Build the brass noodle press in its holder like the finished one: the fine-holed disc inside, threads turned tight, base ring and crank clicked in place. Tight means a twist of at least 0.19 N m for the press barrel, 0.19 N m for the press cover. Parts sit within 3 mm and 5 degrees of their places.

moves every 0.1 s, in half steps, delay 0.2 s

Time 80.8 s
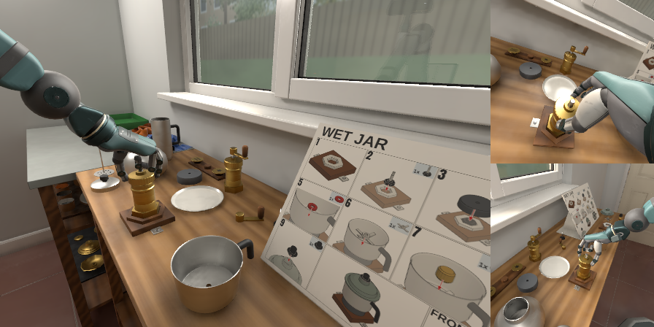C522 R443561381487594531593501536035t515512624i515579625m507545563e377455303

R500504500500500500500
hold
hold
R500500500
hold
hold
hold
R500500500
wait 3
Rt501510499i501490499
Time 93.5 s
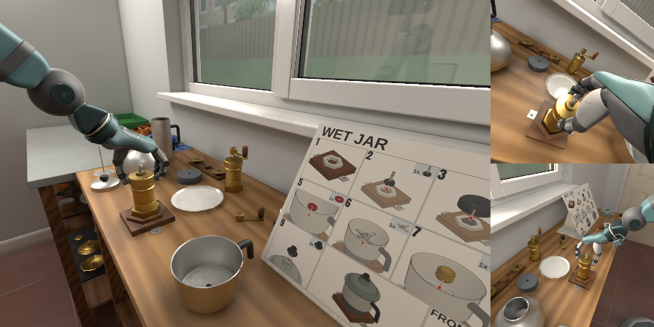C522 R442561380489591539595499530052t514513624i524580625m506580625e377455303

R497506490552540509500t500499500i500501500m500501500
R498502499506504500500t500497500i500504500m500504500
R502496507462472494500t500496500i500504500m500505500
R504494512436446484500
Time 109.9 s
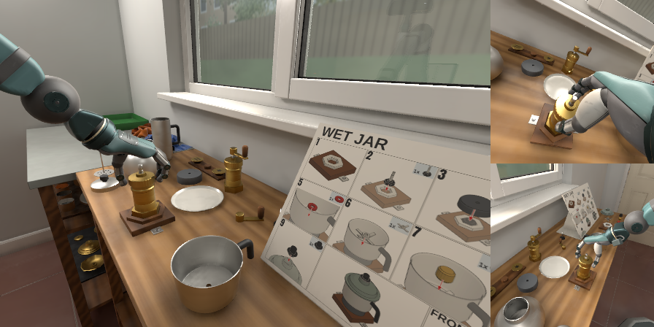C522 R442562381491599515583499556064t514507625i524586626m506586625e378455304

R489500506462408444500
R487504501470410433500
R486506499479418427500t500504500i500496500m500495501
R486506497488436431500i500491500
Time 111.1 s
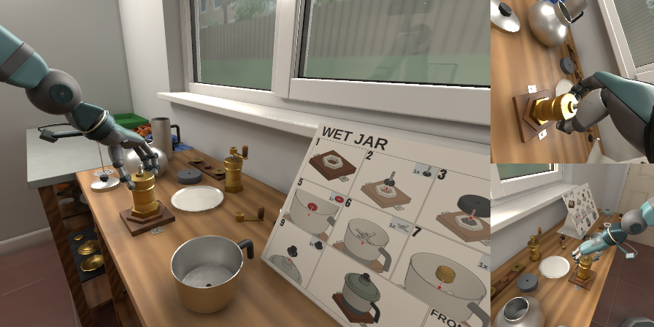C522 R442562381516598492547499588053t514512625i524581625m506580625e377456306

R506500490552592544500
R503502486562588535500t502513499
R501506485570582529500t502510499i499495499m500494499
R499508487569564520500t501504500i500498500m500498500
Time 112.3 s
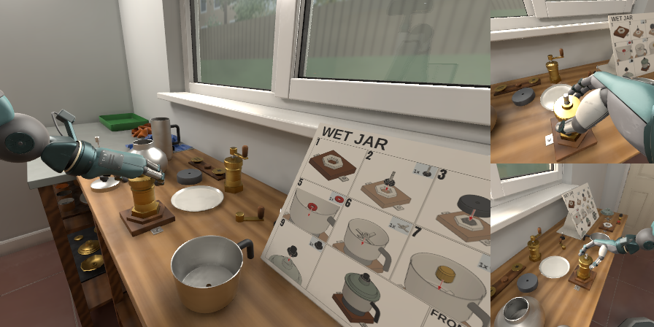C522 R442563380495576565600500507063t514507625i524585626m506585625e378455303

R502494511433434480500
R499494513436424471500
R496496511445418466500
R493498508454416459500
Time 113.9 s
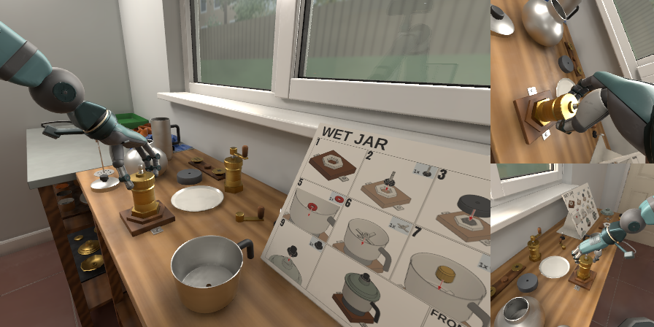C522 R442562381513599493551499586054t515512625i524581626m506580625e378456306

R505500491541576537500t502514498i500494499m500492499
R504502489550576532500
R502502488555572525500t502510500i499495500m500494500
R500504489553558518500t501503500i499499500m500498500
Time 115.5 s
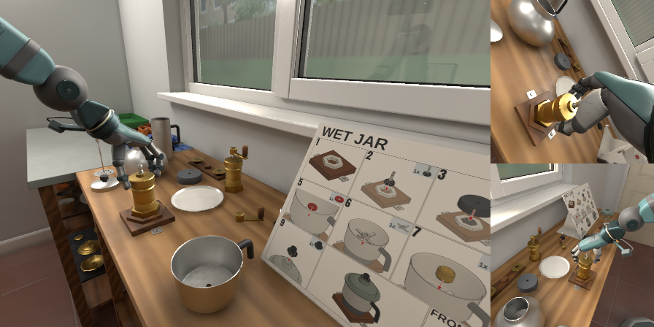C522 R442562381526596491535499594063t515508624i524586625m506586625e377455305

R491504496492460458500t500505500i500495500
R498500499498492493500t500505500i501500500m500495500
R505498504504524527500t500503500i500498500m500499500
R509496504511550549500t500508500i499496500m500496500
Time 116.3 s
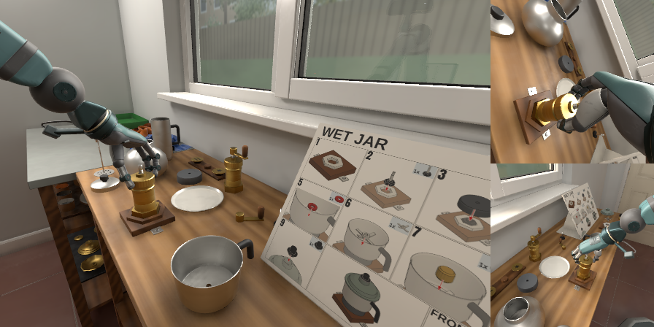C522 R442562381513599493551499586053t514513624i524581626m506581625e378456306

R507502492541578537500i499493499
R504502491550576532500
R502504488555570525500t502510499i499495499m500495499
R500504489553558518500t501504500i500498500m500498500
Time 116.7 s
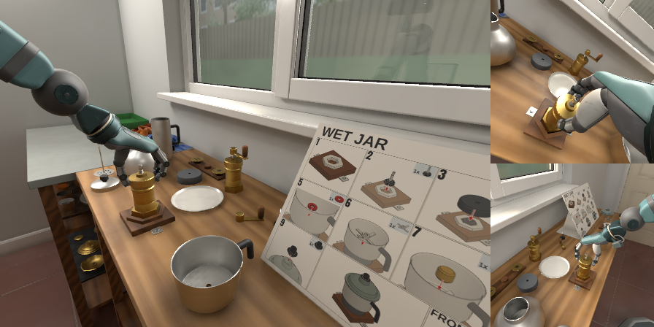C522 R442562381488596525590500544052t514513624i524580625m506580625e378455304

R499504491546542514500t500499500i500501500m500501500
R498502493528524506500t500497500i500503500m500503500
Rt500496500i500505500m500505500
hold
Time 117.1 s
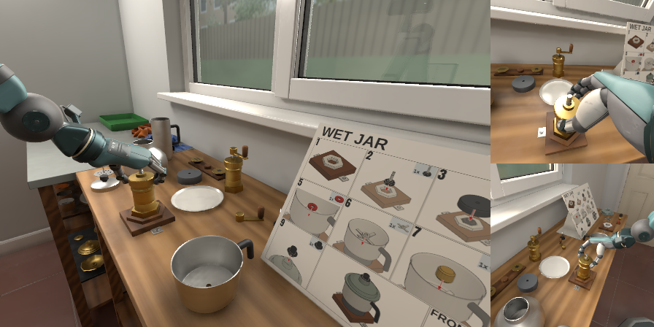C522 R442562380492582557599500513057t513511624i524583625m506583625e377455303

Rm500502500
R501500503496498499500t501499500
R502498505480484497500
R502498507461464491500i499500500
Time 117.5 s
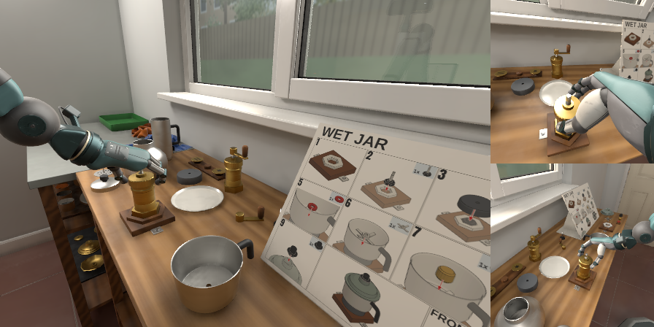C522 R442562380492582556599500514062t513508624i525586625m506585625e377455303

R500496511447444482500t501500500
R499496513442428473500
R496496511445418466500
R492498510451414460500
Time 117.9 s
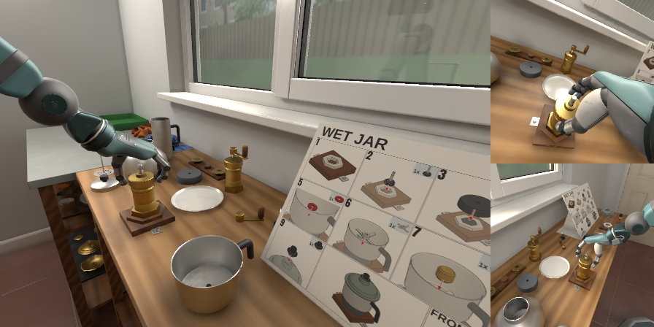C522 R442562381490598520587499550062t515508624i524586625m506585625e378455304

R489500506460416453500
R488502504470416445500
R487504501475418437500
R488504498482426431500t500506500i500495500m501495501
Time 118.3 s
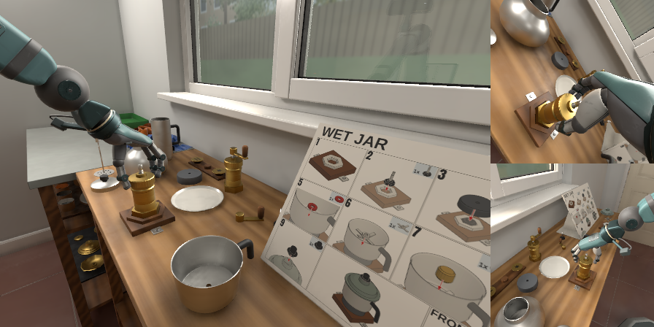C522 R442562381523597492540499592062t515508624i524586625m506585625e377455305

R488506498490442436500
R491506496498462450500i500495500
R498502499499494491500t501500500i501500500m500499500
R506496502501526537500t500505500i500498500m500498499
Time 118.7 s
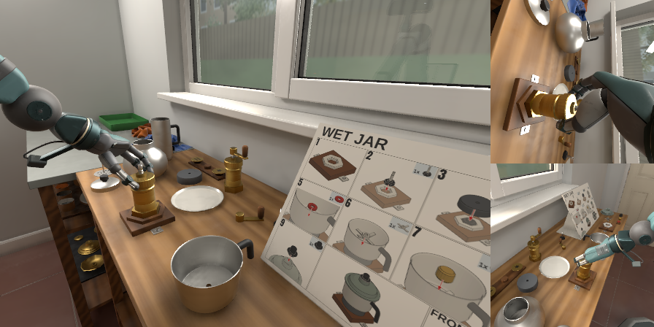C522 R441563381565576503496499600055t515512624i524582625m507582626e375455304

R511494504507554565500t501510500i500496500m499495499
R514494503517574573500t501514499i499494500m499494499
R513496499525586570500
R512498496534590561500t502514498i499493499m500492499
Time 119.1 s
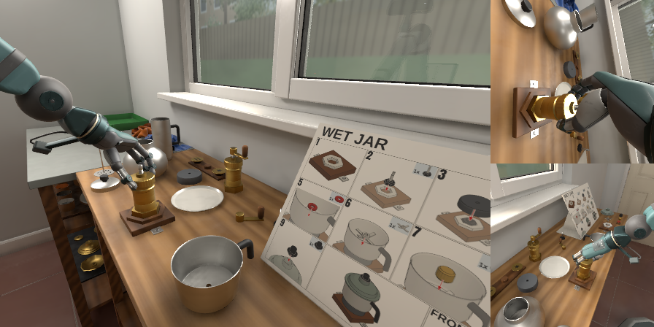C522 R442562381523597492539499592053t514513625i524581626m506581625e377455305

R511498494544594552500
R508500490552592544500
R505504487563588537500m500493499
R501506486570582529500t502511499i500496500m500495499
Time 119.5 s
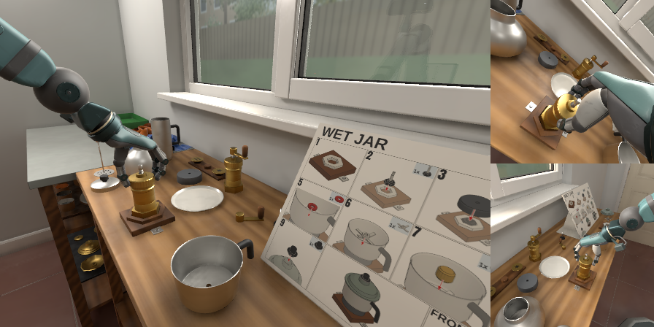C522 R442562381490598517585499553052t514513624i524580625m506581625e378455304

R499506487569564520500t500504500i500499500m500498500
R498506489556542511500t500499500i500501500m500501500
R499502497510508502500t500497500i500503500m500503500
R502498505465476495500t500495500i500504500m500505500
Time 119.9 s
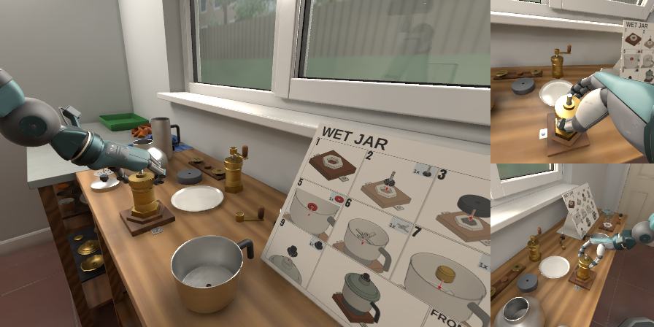C522 R442563380495576564600500507054t514512624i524581626m506582625e378455303

R502494511437446484500
R501492513428426474500m500502500
R499494513433416468500t501499500
R496496511442410461500t501500500
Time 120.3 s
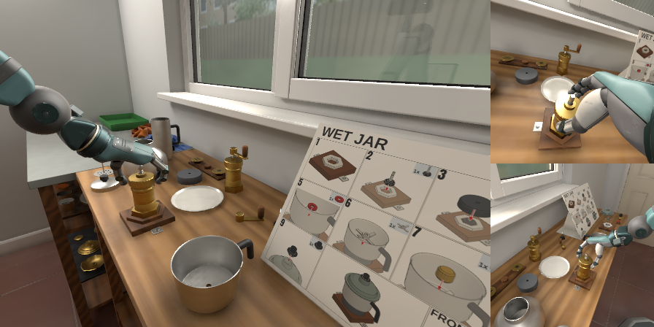C522 R442563381489595528591499541063t514508624i524585626m506586625e378455304

R490498509452406452500
R487500506462408444500
R486504503471410435500
R486506499479418427500t500505500i500495500m500495500
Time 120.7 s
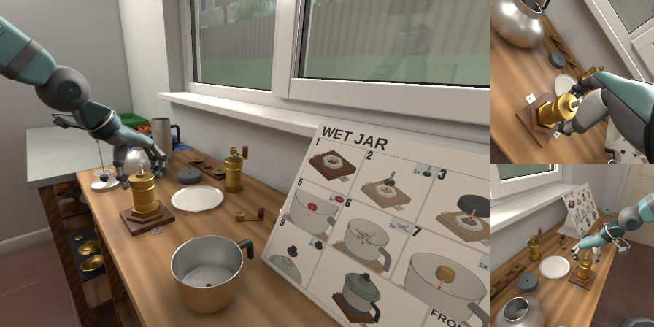C522 R442562381525596491536499593063t515508624i524585626m506586625e377456306

R486506497489436429500
R491504496496458445500t500505500m500495500
R498500499499492491500t500504500i499500500m500495500
R506498502502526535500t500502500i499498500m500499500
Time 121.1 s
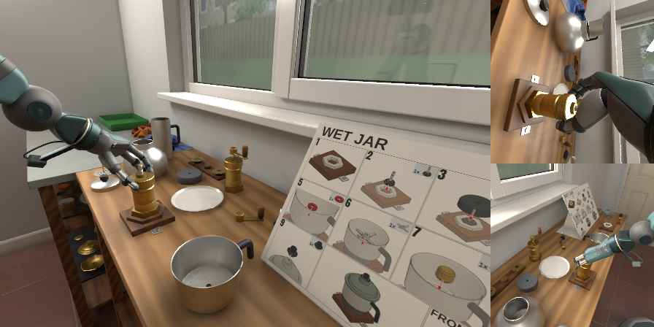C522 R441563381565576503496500600055t515511624i524582626m506582625e375455304

R512494502508554563500t501507500i499496500m500497500
R514494503515574572500t502512499i500493499m500495499
R513496501525586570500t502513499m500494499
R512496496534592561500t502514498i500492499m500493498
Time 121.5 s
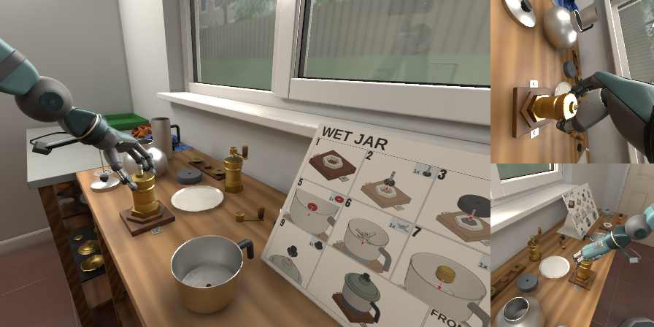C522 R442563381523597491539499592053t514513624i524581625m506580625e377455305

R509498493544594552500m500494499
R506500490552592544500
R503502486564588535500
R501504485572582530500t502510499i499495499m500496499
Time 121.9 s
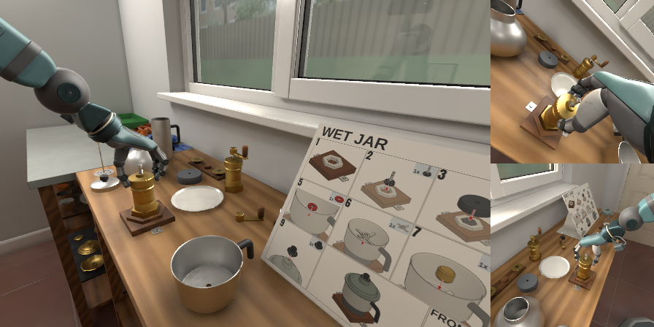C522 R442562381489597523589499546052t514513624i524580625m506580625e378455304

R499506487569564520500t501504500i500498500m500498500
R498506489558544510500t500499500i500501500m500501500
R497504492537524504500t501497500i500503500m500503500
Rt501496500i500505500m500505500
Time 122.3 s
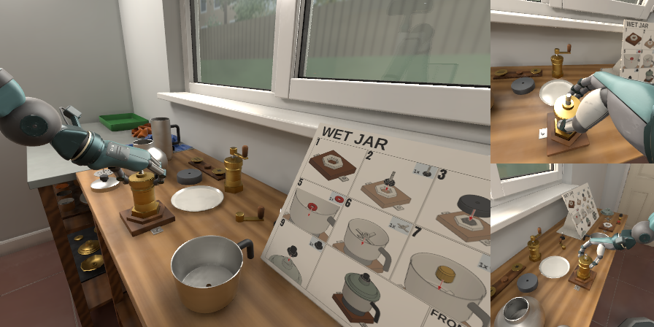C522 R442563380496574567600500505055t513511624i525581625m506581625e378455303

hold
Rm500502500
R500500500496498499500t501500500i500499500m500499500
R502498505477486498500t501501500i499499500
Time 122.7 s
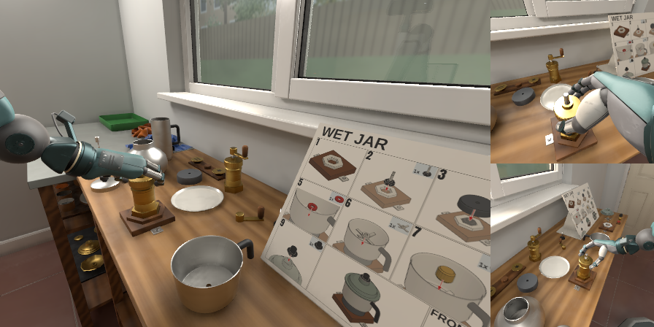C522 R442563380497572570600500503062t514508624i525585625m506585625e379455304

R503494508455470493500
R502492511439452487500
R502494511433434480500
R499496513436424471500
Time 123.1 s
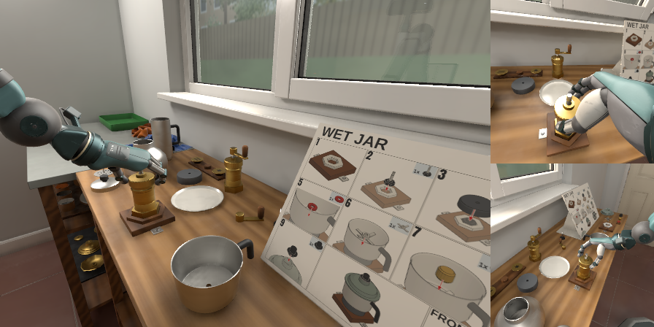C522 R442563380489589545597499524060t514509624i524585625m506584625e377455303

R496496511445418466500
R492498510454414459500
R491500507460414453500
R488502504468416445500
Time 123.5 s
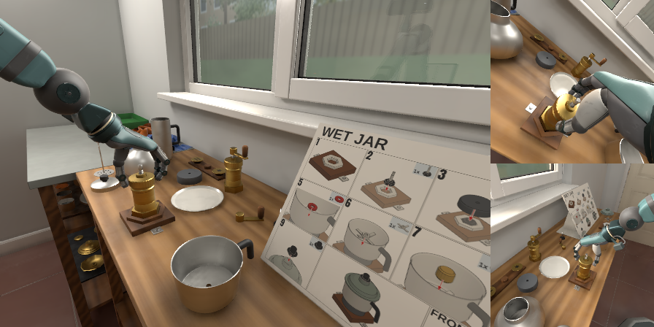C522 R442562381507600496559499581060t514509624i524585625m506584625e378456306

R487504501476420439500
R488504498484434442500
R490504498491454451500t501505500i500495500m500495500
R494502498496476471500
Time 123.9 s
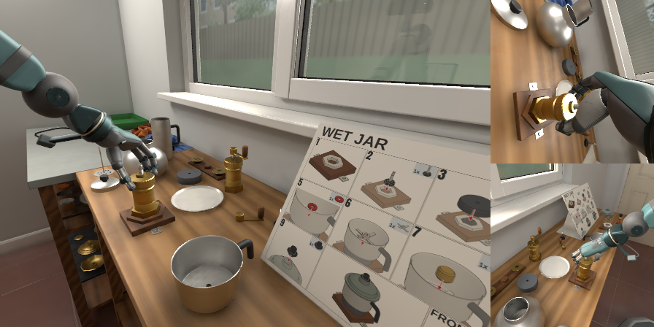C522 R442563381546589494514499599060t514509624i524585625m506584625e376455305

R498500499499492491500t500505500i500495500
Ri500499500m500499500
Rt500511499i500495499m500496499
R498500499500500500500t501519498i499492499m500492498
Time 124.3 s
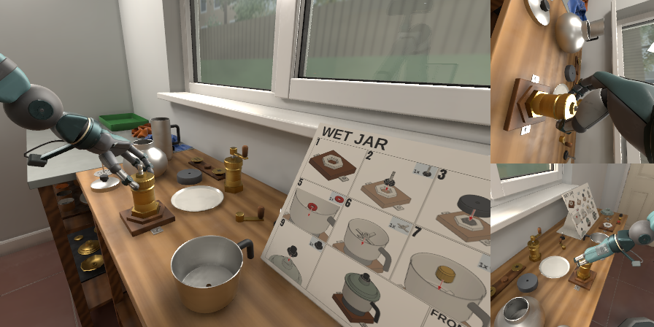C522 R441563381557582498503500600053t515512624i524581625m506581625e375455304

R500500500499502502500t501520497i499490499m500491498
R502500501500508511500t501521497i499489499m500489498
R504498501503518520500
R506498502504528529500
R507498503506534534500
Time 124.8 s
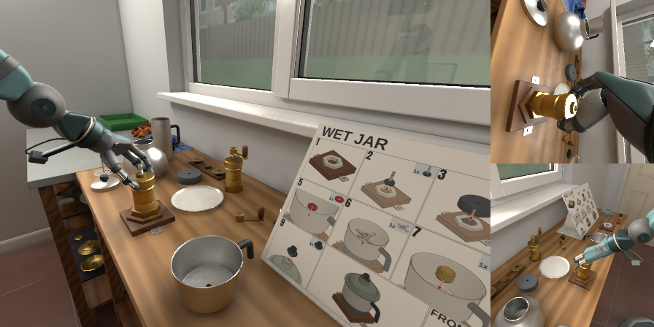C522 R441563381550586496509500600052t514513624i524580625m506580625e375455305

R506500500508538535500
R506500500510540534500
R506500500512542530500
R507500498514542529500t505521497
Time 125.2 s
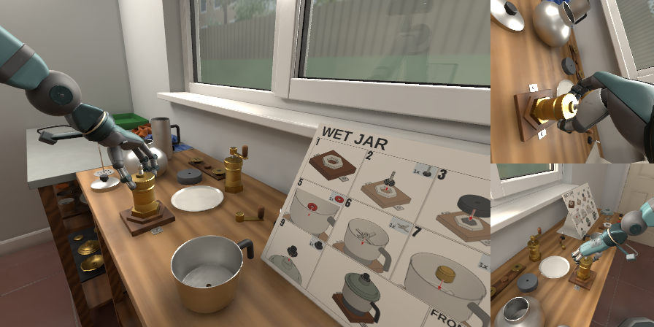C522 R442563381525596491536500593052t513513624i524580625m506580625e377456306

R507500498517544528500
R506500496518544524500
R506502496521544523500
R504502495522544521500
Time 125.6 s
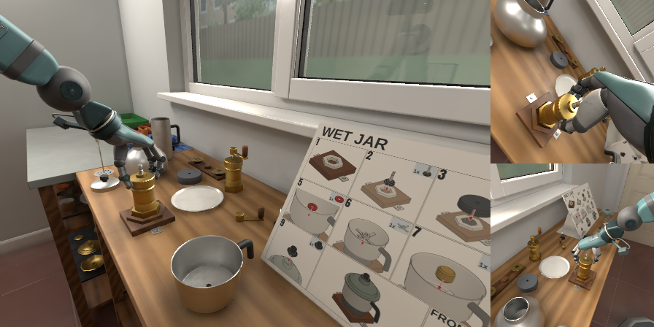C522 R442563381503600498564500577051t512513624i525580625m506580625e378456306

R505502493519538518500t509521497
R505502493516530513500
R504502495510518506500t512521497
hold
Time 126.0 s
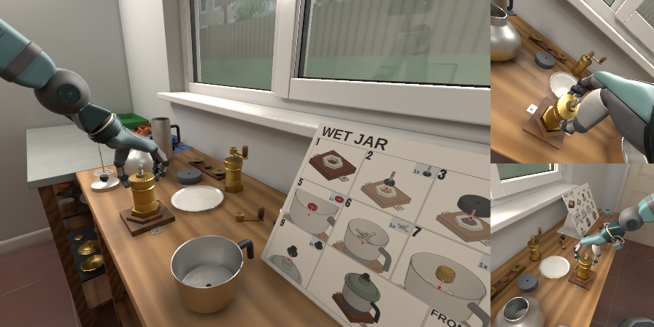C522 R442563381491599513582500557051t510514624i525580625m506580625e378456305

hold
R500500500500500500500
hold
Rt512521497i497490499
hold
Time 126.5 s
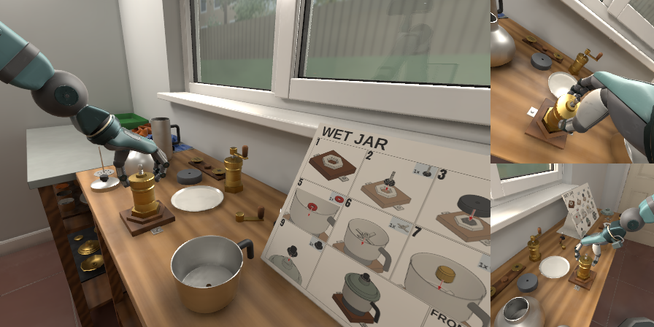C522 R442563381490598514583500555051t512513624i524580625m506580625e378456305

Rt511518498i498491499m499492499
Rt504508500i500496500m500496500
R503502497t499499500i501500500m500501500
Rt499497500i501503500m500503500
Rm500503500
hold
Rt500498500i500502500
R499498502493488495500t502498500i499502500
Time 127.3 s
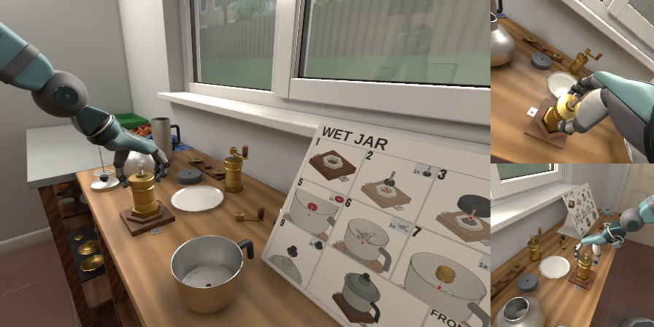C522 R442563381490598515583500555057t512510624i525583625m506583625e378456305

R499496504484472487500i499501500m500501500
R499496504481464484500t503500500
R497498503481464482500t502504500i499496500m500497500
R497500503487476489500t502505500i500495500m500495500
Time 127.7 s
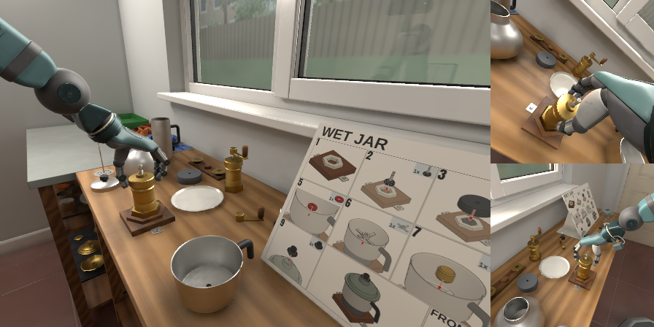C522 R442562381498600502571500571060t514509624i524584625m506584625e378456305

R497500501495490496500t501505500i500495500
Rt501500500i500499500m500499500
Rt500507500i499497500m500498500
R500500500t500516498i499493499m500494499
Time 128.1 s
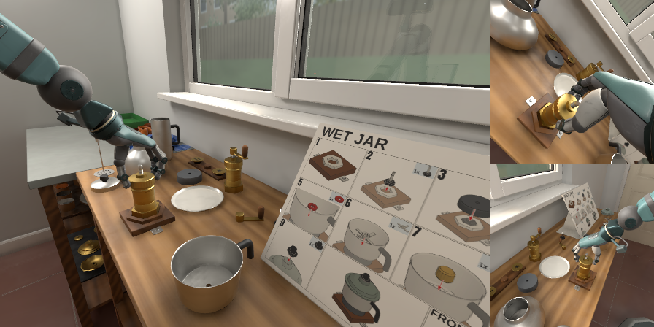C522 R442562381502600498565500576054t515512624i524581626m506581625e378456306

Rt501523497i499490499m500490498
R500500500505510504500i499490499
R503500499509520510500t501522497i499488499m500489498
R503502497511524511500
R503502497513524511500t504522497
R504502495513526511500t506522497
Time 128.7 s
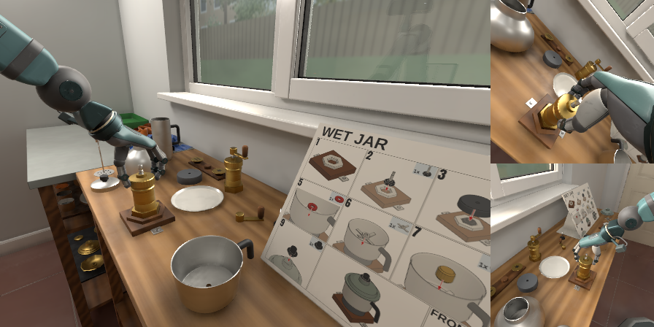C522 R442562381496600504573500568051t511513624i524579626m507580625e378456306

R505504493513526511500t509522497m499488498
R505504493510518508500
R504502495t512522497
R504502495502504501500
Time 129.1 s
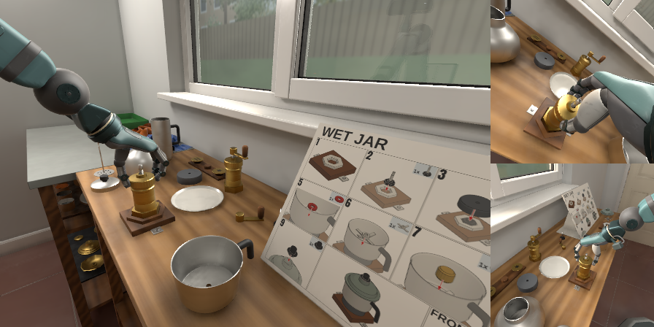C522 R442563381491599513582500557051t508514624i525578626m507581625e378456305

Rt514522496
hold
Rt512519498i497492499m499489498
Rt504508500i499497500m500495500
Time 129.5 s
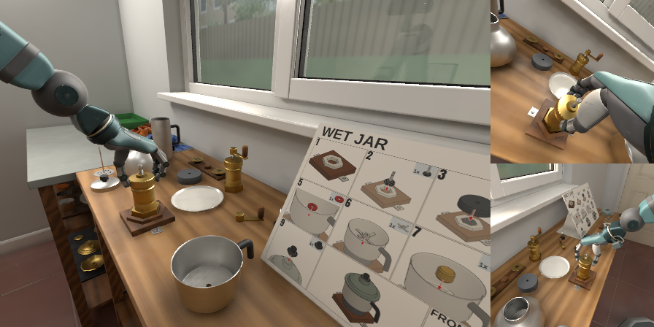C522 R442563381491599514583500556051t511514624i525578626m506581625e378456305

Rt498499500i500501500m500501500
Rt498497500i500503500m500503500
Rt499496500i500505500m500505500
hold
Rm500501500
Rt503499500i499502500m500499500
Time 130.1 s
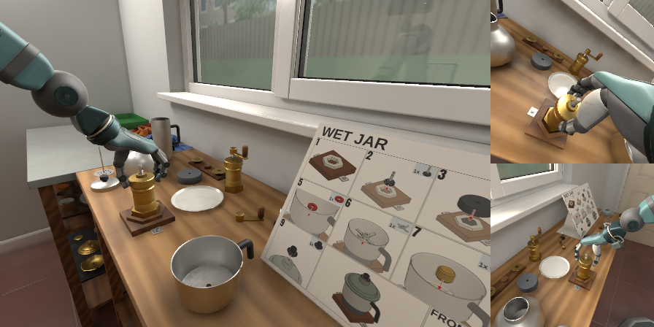C522 R442563381490598515583500555059t509510624i525583626m507585625e378456305

Rt504500500i499501500
R500498500t504500501
R500496500t503500501
Rt502500500
hold
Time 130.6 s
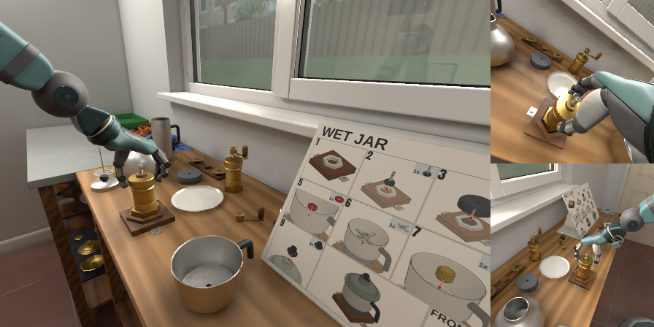C522 R442563381490598515584500555061t513509625i524585626m507585625e378456305

hold
Rt501500500
Rt501503500i499498500m500496500
Rt501505500i499496500m500495500
Rm500495500
Rt500499500i500496500m500495500
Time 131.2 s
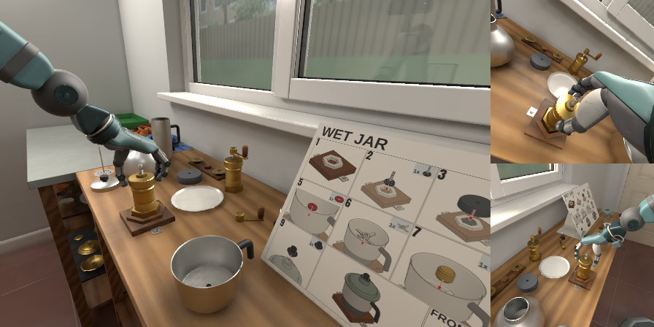C522 R442562381490598515584500555057t515511624i524583626m507582626e378456305

Rt500499500i500496500m500500499
Rt501510499i500497499m500496499
Rt502523497i499492499m500491498
Rt502534493i499487498m499485497
Ri499486498m499485496
R500496500498498499500t503532492i499483497m499483495
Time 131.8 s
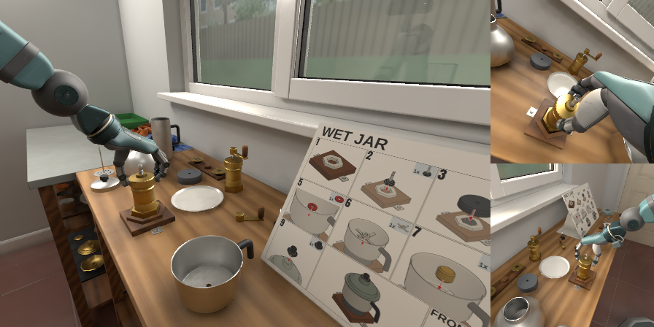C522 R442562381490598515584500555051t515514624i524580625m506580625e378456305

R500492500498496499500
R499488502499496497500m500483496
R499484502499496497500t503531493
R500488500t502529493i499485497m500484496
